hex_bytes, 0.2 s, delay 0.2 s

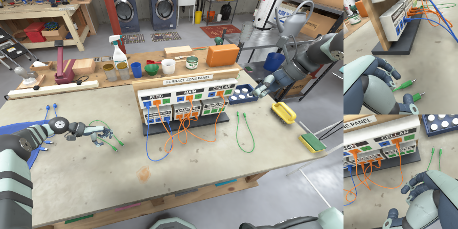R 269 325 373, -76 57 -31, 28 72 64, 20, tips 14 17 91, 14 62 92, 5 37 62, -8 34 55. L -308 602 353, 43 83 -35, -63 0 -78, 19, tips 14 -17 90, 14 -62 91, 5 -36 63, -8 -34 56. Base. Head -8 49. Camera 677, 0 75 66, 100 0 0

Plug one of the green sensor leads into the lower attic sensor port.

800800800800800800C0F8008008008008008008008008008008008007958098BD800800800C31800800800800800800800800800800800800800800800800800
